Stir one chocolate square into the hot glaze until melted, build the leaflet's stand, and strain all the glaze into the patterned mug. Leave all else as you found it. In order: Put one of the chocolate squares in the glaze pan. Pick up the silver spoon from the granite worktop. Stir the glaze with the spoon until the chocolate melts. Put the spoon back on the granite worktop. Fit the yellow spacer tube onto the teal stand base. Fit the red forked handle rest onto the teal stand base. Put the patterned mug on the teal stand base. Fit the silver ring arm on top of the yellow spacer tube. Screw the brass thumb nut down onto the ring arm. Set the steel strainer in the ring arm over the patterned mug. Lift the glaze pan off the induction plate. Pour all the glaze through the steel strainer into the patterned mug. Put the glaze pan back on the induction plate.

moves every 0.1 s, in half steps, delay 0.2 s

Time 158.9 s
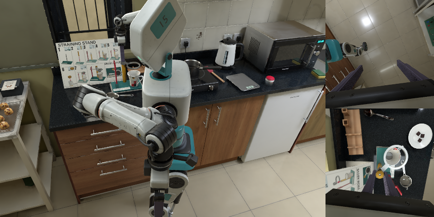C538 R436686624499600500519500402030e504598599 L504669356500600500499500400128e447609403

hold
R500500500500488500500
R500500500500466500500
R500500500500440500500
R500500500500414500500e519534532
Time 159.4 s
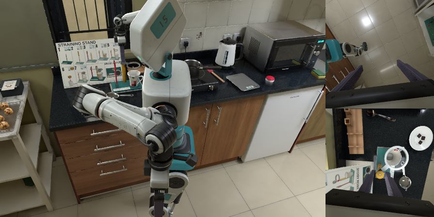C538 R436686624500600500527500404040e504598600 L504669356500600500499500400128e447609403

R500500500500398500500
R500502500500394500500
R500500500500396500500
R500500500500396500500
R500500500500394500500
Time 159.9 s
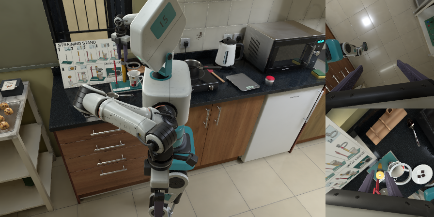C538 R436686624500600500591500458040e508606607 L504669356500600500499500400128e447609403

R500500500500394500500
R500500500500394500500
R500502500500394500500
R500502500500394500500
R500500500500394500500
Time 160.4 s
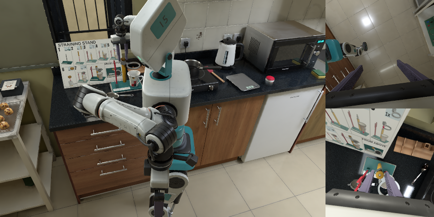C538 R436686624500600500584500554040e510616614 L504669356500600500499500400128e447609403

R500500500500396500500
R500500500500396500500
R500500500500394500500
R500500500500394500500
R500500500500394500500
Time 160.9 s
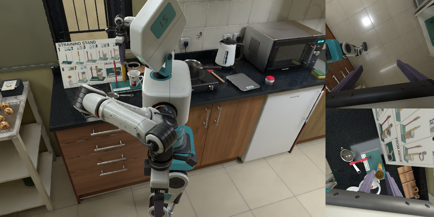C538 R436686624500600500499500600040e511624618 L504669356500600500499500400128e447609403

R500500500500394500500
R500500500500394498500
R500500500500394500500e499512504
R500502500500394500500e502498500
R500500500500394500500
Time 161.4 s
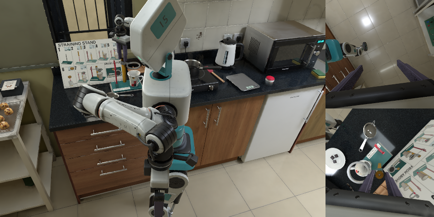C538 R436685624500600500415500552040e509631620 L504669356500600500499500400128e447609403

R500500500500394500500e498502500
R500500500500394500500e502492498
R500500500500408500500
R500500500500428500500
R500500500500454500500
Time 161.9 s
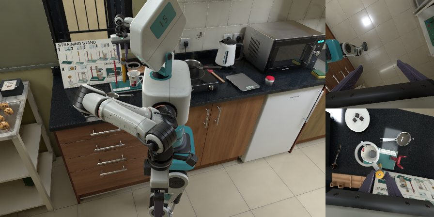C538 R436686624500600500413500451040e510632620 L504669356500600500499500400128e447609403

R500500500500480500500
hold
hold
R500500500500502500460
hold
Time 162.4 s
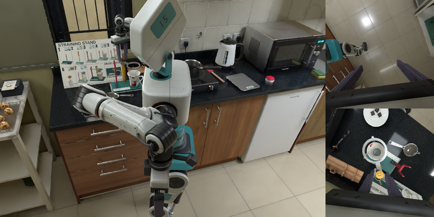C538 R436686624500600500425500433040e509633621 L504669356500600500499500400128e447609403

hold
hold
R500500500
hold
R500500500500502500500
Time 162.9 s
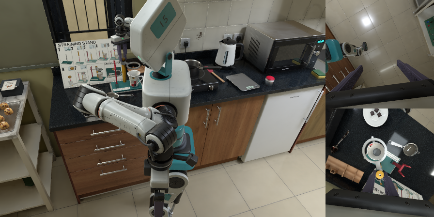C538 R436686624500600500425500434027e509633621 L504669356500600500499500400128e447609403

R500500500500522500500
R500500500500546500500
R500500500500574500500
R500500500500594500500
R500500500500604500500
